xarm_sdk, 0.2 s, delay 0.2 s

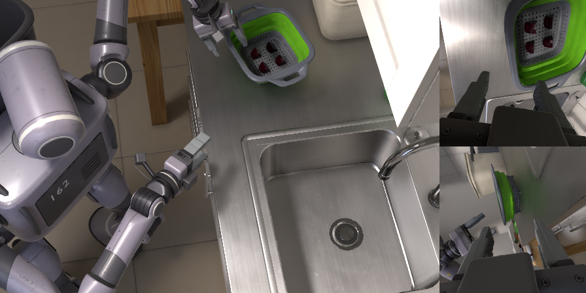R 332 249 1000, 1 98 -21, 3 -21 -98, 60. L 234 500 1059, 35 18 -92, 66 64 38, 65. Camera 786 -345 2480, -25 37 -89, 81 58 1
right.set_servo_cartesian([331.9, 249.1, 1000.3, -101.9, -1.5, -0.1])
right.set_gripper_position(543)
left.set_servo_cartesian([233.8, 500.1, 1059.5, 157.3, 6.2, 131.7])
left.set_gripper_position(588)

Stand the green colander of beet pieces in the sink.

right.set_servo_cartesian([330.8, 269.9, 994.5, -91.8, 0.1, -1.0])
left.set_servo_cartesian([229.1, 517.0, 1038.5, 156.6, 12.8, 144.6])
